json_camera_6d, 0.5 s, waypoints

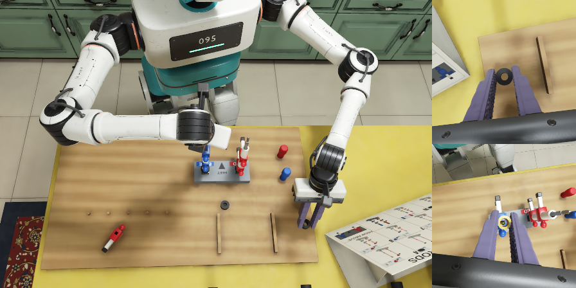R -23 -21 917, 7 4 100, 96 27 -8, 17. L 265 231 1026, -5 76 65, -100 -4 -4, 27. Base. Camera 1103, 5 -43 -90
{"right": {"position": [-0.023, -0.021, 0.917], "rotation": [0.270, -0.963, 0.020, 0.960, 0.268, -0.079], "gripper": 0.017}, "left": {"position": [0.265, 0.231, 1.026], "rotation": [0.006, 0.653, -0.757, -0.999, -0.037, -0.040], "gripper": 0.027}, "base": [0.000, 0.000, 0.000]}

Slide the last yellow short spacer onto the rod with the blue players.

{"right": {"position": [-0.026, 0.002, 0.966], "rotation": [0.273, -0.962, 0.020, 0.960, 0.271, -0.077], "gripper": 0.000}, "left": {"position": [0.265, 0.232, 1.027], "rotation": [0.005, 0.653, -0.757, -0.999, -0.037, -0.039], "gripper": 0.000}, "base": [0.000, 0.000, 0.000]}
